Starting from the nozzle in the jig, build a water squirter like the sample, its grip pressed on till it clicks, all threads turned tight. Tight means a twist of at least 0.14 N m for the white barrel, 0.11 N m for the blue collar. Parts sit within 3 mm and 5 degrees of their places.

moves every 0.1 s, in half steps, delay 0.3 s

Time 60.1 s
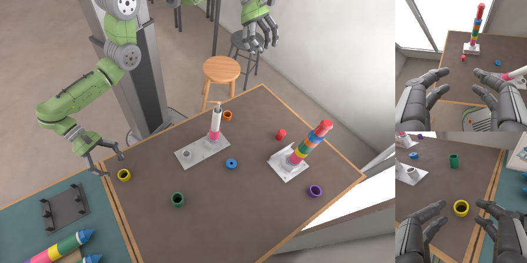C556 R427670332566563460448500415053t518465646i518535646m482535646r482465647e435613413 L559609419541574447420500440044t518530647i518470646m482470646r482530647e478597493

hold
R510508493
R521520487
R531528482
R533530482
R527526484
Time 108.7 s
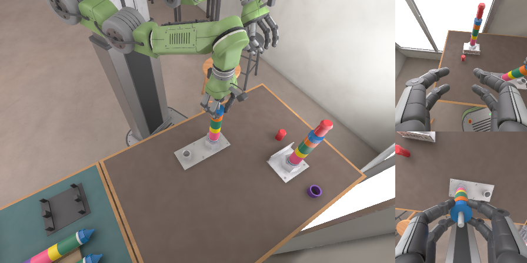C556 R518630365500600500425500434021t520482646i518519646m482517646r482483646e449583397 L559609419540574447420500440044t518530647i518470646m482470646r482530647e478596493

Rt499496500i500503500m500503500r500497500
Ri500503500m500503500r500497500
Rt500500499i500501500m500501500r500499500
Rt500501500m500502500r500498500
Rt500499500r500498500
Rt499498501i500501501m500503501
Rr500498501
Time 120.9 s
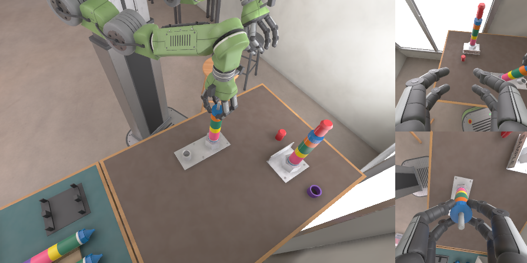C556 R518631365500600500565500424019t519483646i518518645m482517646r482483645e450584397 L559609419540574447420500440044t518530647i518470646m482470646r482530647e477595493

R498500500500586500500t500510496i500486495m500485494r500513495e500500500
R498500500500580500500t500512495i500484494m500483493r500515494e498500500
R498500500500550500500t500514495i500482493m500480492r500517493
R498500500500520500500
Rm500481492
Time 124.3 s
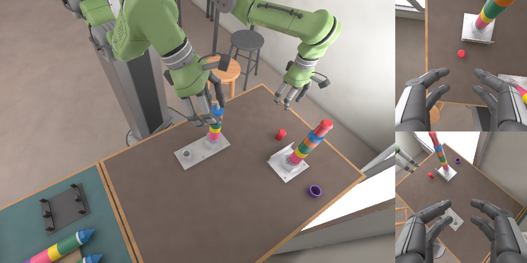C556 R510594331548587488476500403034t518475646i518525646m482525646r482475647e442585389 L583637380504600496421500439044t518530647i518470646m482470646r482530647e527576443

R456480419495502478500
R466490438495502484500
R479496463e494506476
R491498487498500496500e499506488 L500500504
Re502502496
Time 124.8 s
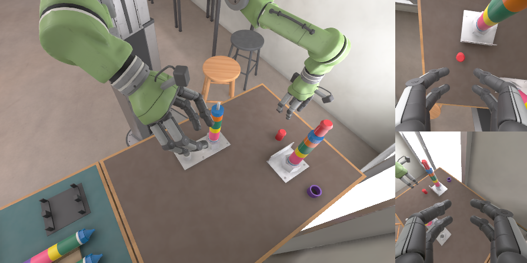C556 R501584309567572483474501403034t518475646i518525646m482525646r482475647e439585380 L586642376500600500421500439044t518530647i518470646m482470646r482530647e534569434

hold
hold
hold
hold
R500498504 L496496504
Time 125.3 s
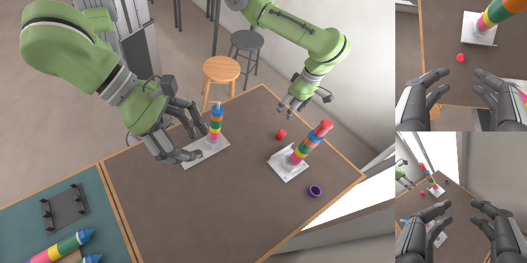C556 R499584306569570482475500403034t518475646i518525646m482525646r482475647e437586377 L586642376500600500421500439044t518530647i518470646m482470646r482530647e534570434

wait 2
L500498504
hold
R498498504
R498506504e502510498 L498504504e502502498
R498520504e502524496 L498518504e502516498
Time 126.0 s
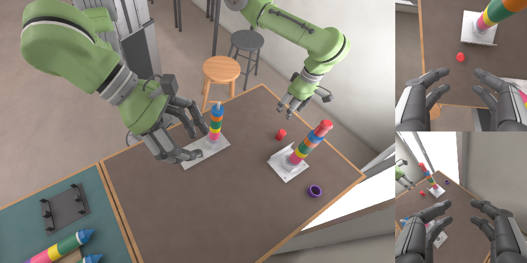C556 R499584306569570482474500403034t518475646i518525646m482525646r482475647e437586377 L586642377500600500421500439044t518530647i518470646m482470646r482530647e534570434

R500534504e502538496 L498536502e502534498
R500548502e502546498 L500548502e504544496
R500556502e500552502 L500556502e504548496
R500552502e500550500 L498552502e502548498
R498548504e502548500 L498548504e502546498
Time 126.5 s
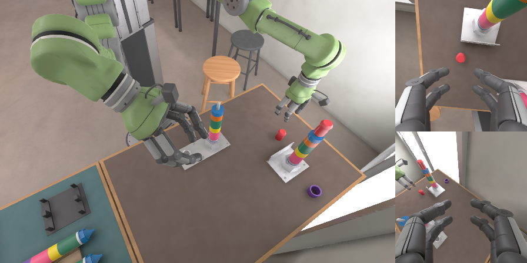C556 R499590306569570482474500403034t518475646i518525646m482525646r482475647e438591377 L585648377500600500421500439044t518530647i518470646m482470646r482530647e534574434

R498542504e502546498 L498542504e502544498
R498542504e502546498 L498542504e502544498
R500538502e502542496 L498540502e502542498
R500530502e504538494 L498532502e502538498
R500514502e504522494 L498516502e502524498
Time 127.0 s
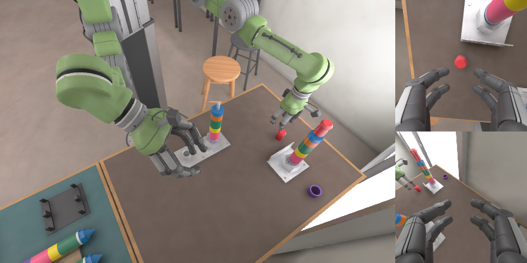C556 R499604306569570482474500403034t518475646i518525646m482525646r482475647e437604378 L586662377500600500421500439044t518530647i518470646m482470646r482530647e534586434

hold
R498498504
hold
hold
L502510504
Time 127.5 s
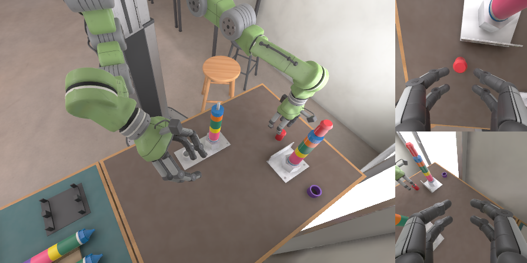C556 R499609306569570482474500403034t518475646i518525646m482525646r482475647e438611377 L586667376500600500421500439044t518530647i518470646m482470646r482530647e534595434

L506524504
L504536504
L500538502
L498534502
L498524502
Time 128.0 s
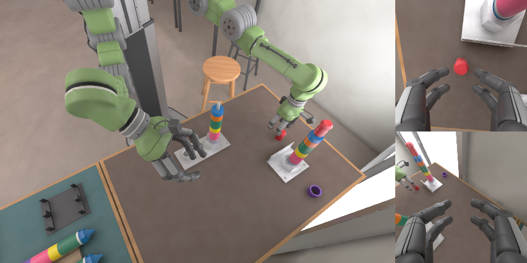C556 R499609306569570482474500403034t518475646i518525646m482525646r482475647e438611377 L586671377500600500421500439044t518530647i518470646m482470646r482530647e535595433

L498512504
hold
hold
Lt500497500i500503500m500502500r500497500
Lt500492500i500508500m500508500r500492500
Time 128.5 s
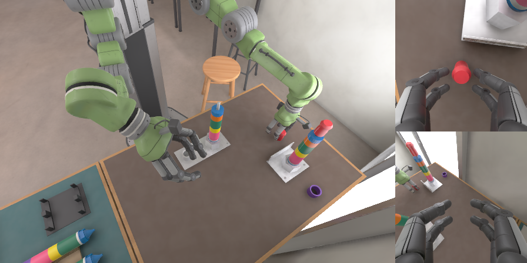C556 R499609306569570482474500403034t518475646i518525646m482525646r482475647e438611377 L586678377500600500421500439044t518530647i518470646m482470646r482530647e536596432

Lt500488500i500512500m500511500r500488500
Lt500493500i500511500m500511500r500489500
Lt500495500i500505500m500504500r500495500
Lt500499500i500499500m500504500r500497500
Lt500492498i500509497m500507498r500492497
Lt500486495i500519493m500516494r500483493
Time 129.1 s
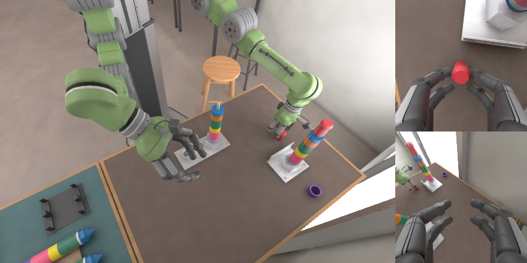C556 R499609306569570482474500403034t518475646i518525646m482525646r482475647e438611377 L586677377500600500421500439025t518520647i518480647m482480646r482519647e536596433

Lt500483493i500526489m500520491r500479490
Lt500486494i500522491m500513494r500487494
Lt500486495i500520492m500506498r500495498
Lt500488496i500517494m500503500r500498500
Lt500490497i500516495m500501501r500499501
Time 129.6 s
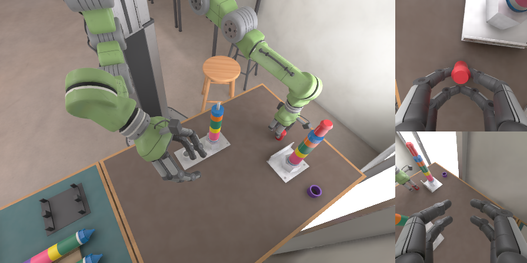C556 R499609306569570482474500403034t518475646i518525646m482525646r482475647e438611377 L586678377500600500421500439021t518518646i518481646m482493642r482505641e536596433

R498496504 Lt500491497i500513496m500499501r500501501
R498488504e502490498 L498488504t500492498i500511497m500497501r500502502e502490498
R500472502e502474498 L498472504t500494498i500509498m500496501r500504502e502474498
R500456502e502458498 L498456502t500495498i500507498m500495501r500506502e502458498
R498450504e502452498 L498450504t500496499i500506499m500494502e502452498
R498454504e502454498 L498454504r500505502e502452498
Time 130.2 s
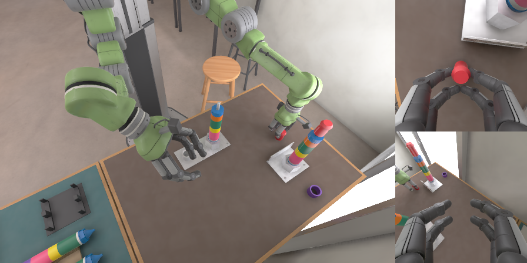C556 R499608306569570482474500403034t518475646i518525646m482525646r482475647e438611377 L586677377500600500421500439022t518519647i518480647m482491643r482507643e536596433

R498464502e502464500 L498464504i500507498m500498501r500502501e502460498
R500482502 L498480504t500495498e502476498
hold
Lt500496498i500506498m500499500
hold
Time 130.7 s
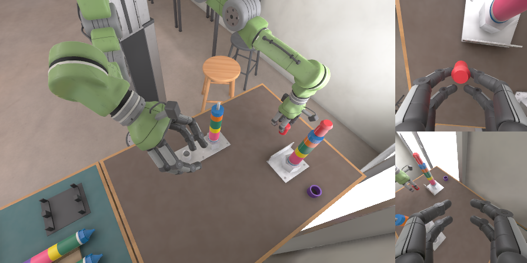C556 R499597306569570482474500403034t518475646i518525646m482525646r482475647e438599377 L586666377500600500421500439023t518519647i518480647m482485645r482513646e536585433

R498496504 Lt500494498i500509497m500502499r500498499
L496496502t500492498i500511497m500505499r500496498
L484486503500506500500t500490497i500514495m500507497r500493497
L466472504500516500500
L448450508500534500500t500492497i500512496m500502499r500498499
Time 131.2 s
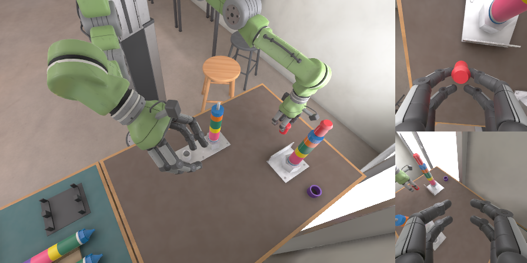C556 R499597306569570482474500403034t518475646i518525646m482525646r482475647e438599377 L586665377500600500421500439023t518519647i518480647m482485645r482513646e536584433

L435428510500552500500t500494498i500510497m500498501r500502501
L436410508500568500500i500509497m500496502r500504501
L446400504500580502500t500495499i500508498m500496502r500504502
L450398495502590502500i500507498m500497501r500503501
L445402490502596502500r500502501
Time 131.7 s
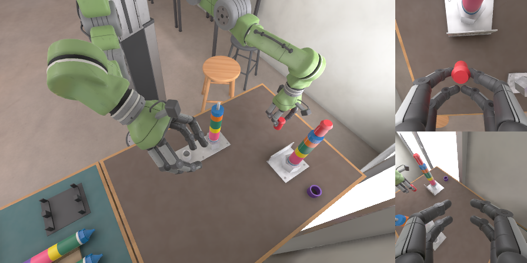C556 R499597306569570482474500403034t518475646i518525646m482525646r482475647e438599377 L577655377501600500409500459022t518519647i518480647m482490643r482508643e527588438

L435412484502600502500t500495498m500498500r500502500e475476492
L425420481502602502500i500506499m500498501r500503501e471482486
Re502502498 L414430478502600502500t500496499i500505499m500497501e467476486
L408434474502596502500t500495498i500508498m500501500r500499500
L402442475502588502500t500494498i500510497m500502499r500497499
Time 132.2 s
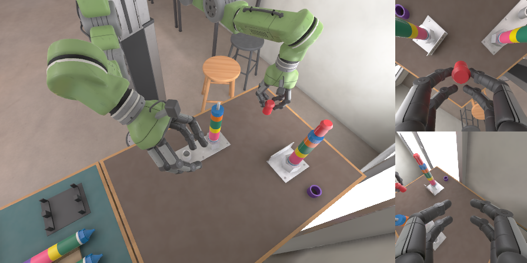C556 R499597306569570482474500403034t518475646i518525646m482525646r482475647e438599377 L562630376501600499408501539023t518519647i518480647m482486645r482512645e519582439

L402450477500580502500i500509497r500498499
L404458478500568502500
L408466480500554502500
L431484487500536502500
L457502493500520502500
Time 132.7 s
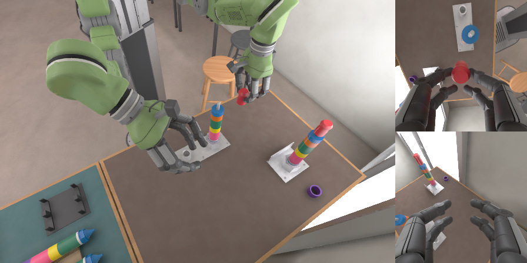C556 R499597306569570482474500403034t518475646i518525646m482525646r482475647e438599377 L538614369501600500466501594023t518519647i518480647m482486645r482512645e509576437

L482508499500508502500
L494504502
L500500504500500500500
Le500476502
L498498502
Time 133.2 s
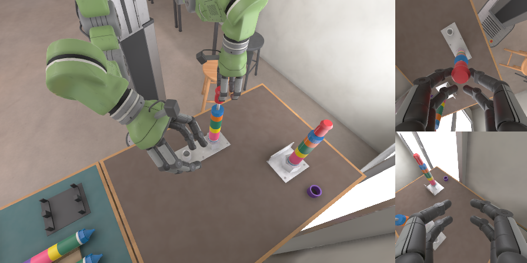C556 R499597306569570482474500403034t518475646i518525646m482525646r482475647e438599377 L522611365500600500496500600023t518519647i518480647m482487645r482512645e502574436

hold
L498502502
L500508504
L500516504
L500518502
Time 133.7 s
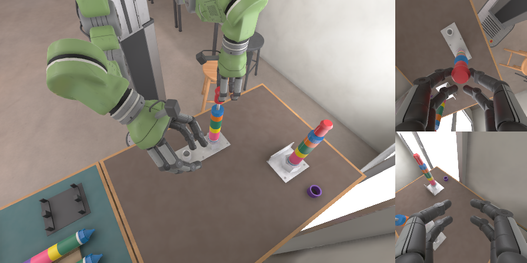C556 R499597306569570482474500403034t518475646i518525646m482525646r482475647e438599377 L522611365500600500496500600023t518519647i518480647m482487645r482512645e502574436

L500520502
L500522504
L500522504t500496499i500506498r500499500
L498514504t500499500i500501500r500499500
Lt500501500i500499500m500499500r500501500
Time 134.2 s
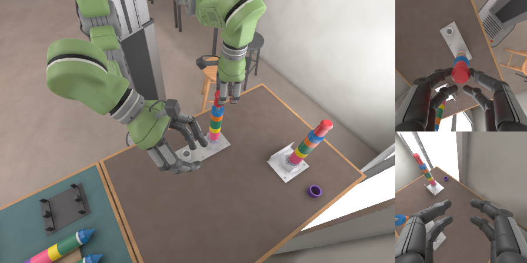C556 R499597306569570482474500403034t518475646i518525646m482525646r482475647e438599377 L522615365500600500496500600023t518519647i518480647m482487645r482512645e502577436

Lt500502500i500498500m500498500r500502500
Lt500502500i500498500m500497500r500504500
Lt500503500i500497500m500496500r500504500
Lt500507500i500494500m500491501r500511501
Lt500509499i500492499m500487501r500515501
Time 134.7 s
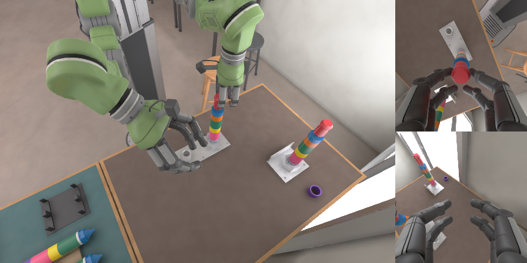C556 R499597306569570482474500403034t518475646i518525646m482525646r482475647e438599377 L522618365500600500496500600026t518520647i518478647m482486645r482512645e502580436

Lm500488501r500513501e500468504
Lm500492501r500509501e500468504
Lt500501500m500496501e500468504
Le500468504
L496504502
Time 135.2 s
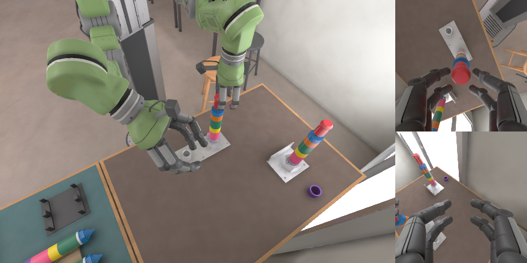C556 R499597306569570482474500403034t518475646i518525646m482525646r482475647e438599377 L522618365500600500496500600042t518529647i518471647m482474646r482526646e502580436

L486516501
L478528501
L478532501
L484538503
L492552503
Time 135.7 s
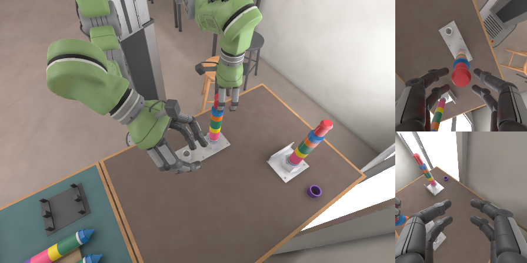C556 R499597306569570482474500403034t518475646i518525646m482525646r482475647e438599377 L521620365500600500496500600045t518530647i518469646m482470647r482530646e501581436

L498558502
L500550504
L500536504
L498528504
L498524504
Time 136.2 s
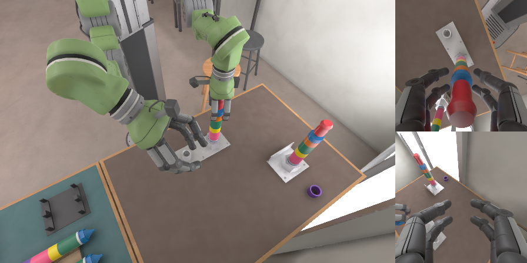C556 R499597306569570482474500403034t518475646i518525646m482525646r482475647e438599377 L518632365500600500496500600045t518530647i518469646m482470647r482530646e500589438

L499530508
L499538510
L499546510
L499552510
L499552512
